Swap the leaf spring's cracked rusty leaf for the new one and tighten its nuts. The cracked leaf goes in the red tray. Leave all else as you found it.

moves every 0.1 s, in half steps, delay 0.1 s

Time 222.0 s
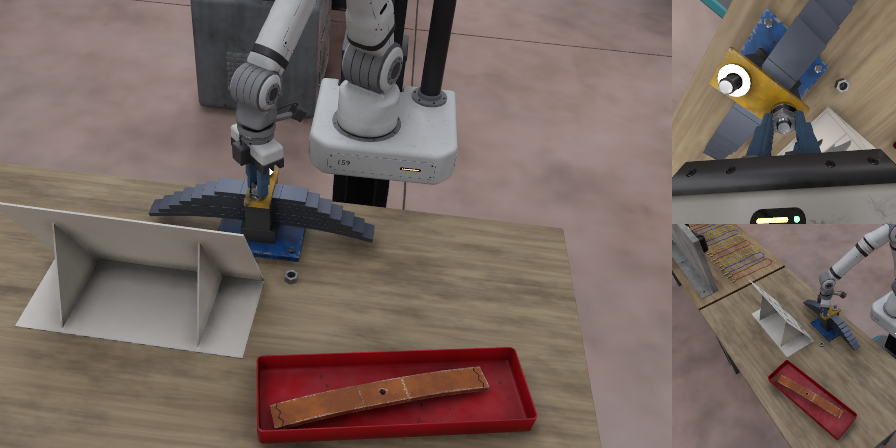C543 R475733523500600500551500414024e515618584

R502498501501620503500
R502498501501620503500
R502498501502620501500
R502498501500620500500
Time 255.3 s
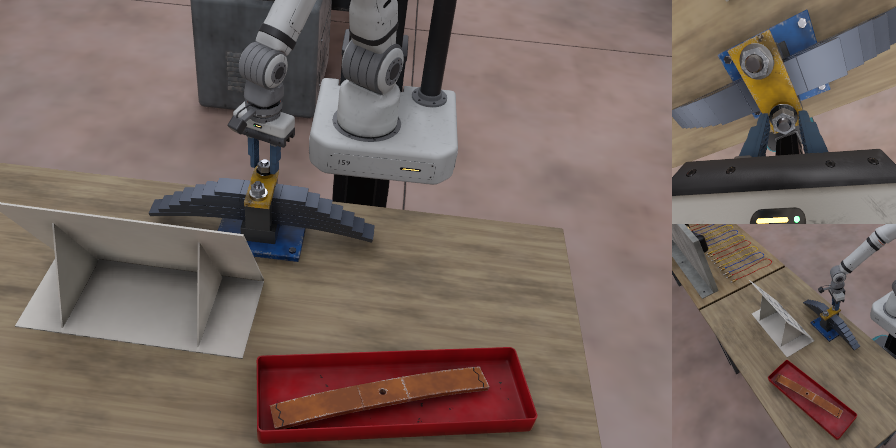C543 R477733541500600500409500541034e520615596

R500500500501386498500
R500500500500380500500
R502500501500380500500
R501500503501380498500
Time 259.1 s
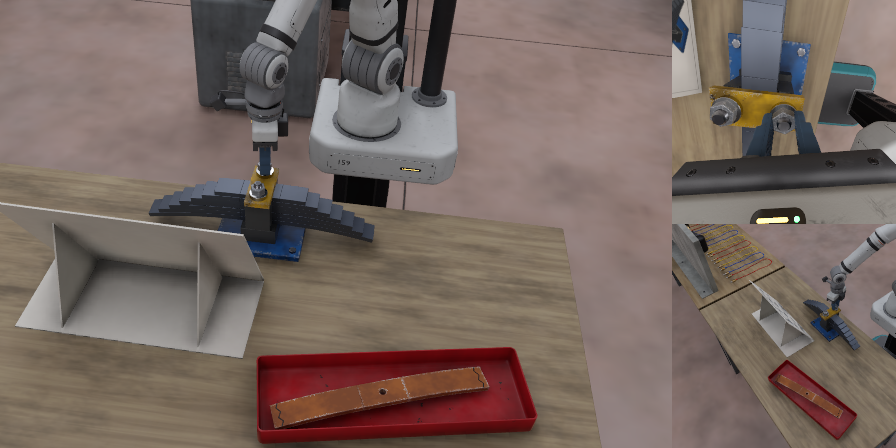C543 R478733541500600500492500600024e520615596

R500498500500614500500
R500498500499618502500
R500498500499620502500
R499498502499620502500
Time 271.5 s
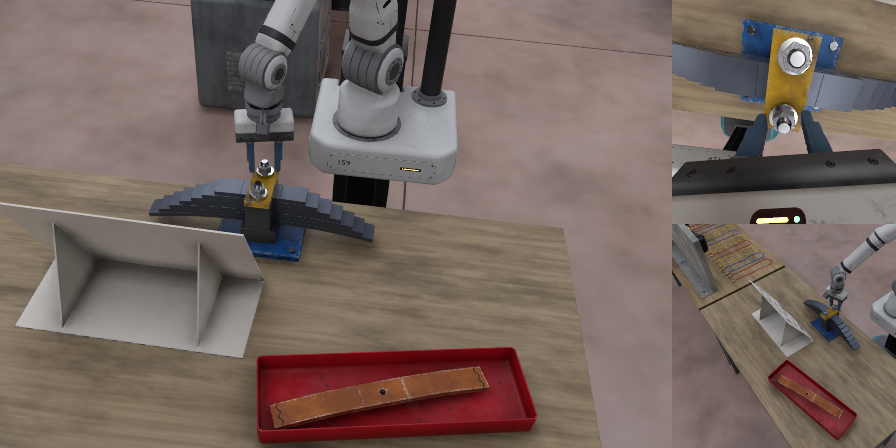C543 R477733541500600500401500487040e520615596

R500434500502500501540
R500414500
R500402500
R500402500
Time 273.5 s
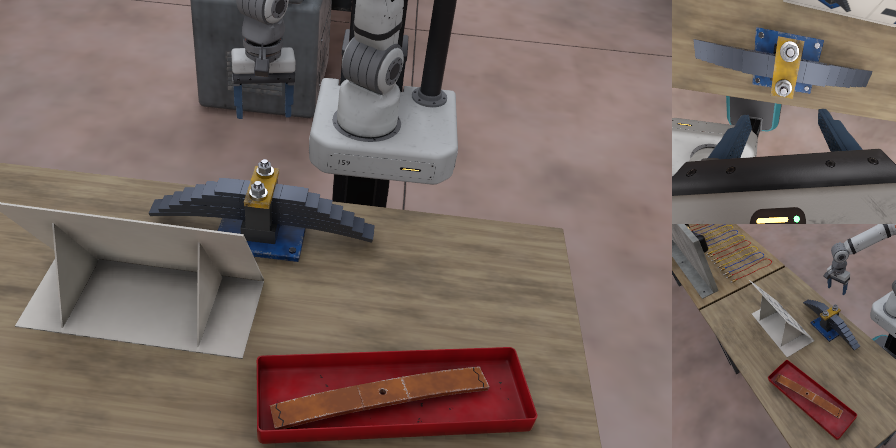C543 R478701541500600500401500487080e530612609

done
